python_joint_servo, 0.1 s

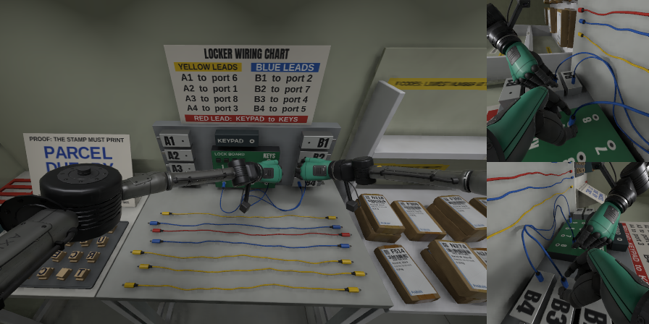R joints 91 49 -122 77 6 15 20, 636 -225 126, 75 -1 -67, 2 100 1, 11, tips 15 29 124, 15 65 125, 7 44 72, -10 41 65, -21 39 59. L joints 77 10 -103 62 44 -12 -21, 640 -95 117, 77 -2 -64, 3 100 0, 11, tips 15 -29 124, 15 -65 125, 7 -44 75, -10 -40 66, -22 -39 59. Torso joints 322. Base. Head 0 36. Camera 111 0 609, 78 0 -63, 0 -100 0
right.servo_j([1.588, 0.849, -2.127, 1.335, 0.100, 0.269, 0.356])
right.gripper.move(0.011)
right.move_thumb(0.015, 0.029, 0.124)
right.move_index(0.015, 0.065, 0.125)
right.move_middle(0.007, 0.044, 0.072)
right.move_ring(-0.010, 0.041, 0.065)
right.move_little(-0.021, 0.039, 0.059)
left.servo_j([1.346, 0.181, -1.805, 1.087, 0.774, -0.215, -0.362])
left.gripper.move(0.011)
left.move_thumb(0.015, -0.029, 0.124)
left.move_index(0.015, -0.065, 0.125)
left.move_middle(0.007, -0.044, 0.075)
left.move_ring(-0.010, -0.040, 0.066)
left.move_little(-0.022, -0.039, 0.059)
torso.move(0.322)
base.move(0.000, 0.000, 0.000)
head.move(0.000, 0.627)

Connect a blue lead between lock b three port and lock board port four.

right.servo_j([1.587, 0.852, -2.126, 1.339, 0.100, 0.266, 0.354])
right.move_thumb(0.014, 0.029, 0.124)
right.move_middle(0.007, 0.044, 0.074)
right.move_ring(-0.010, 0.040, 0.065)
left.servo_j([1.343, 0.187, -1.801, 1.094, 0.767, -0.218, -0.362])
left.move_index(0.014, -0.065, 0.125)
head.move(0.002, 0.627)
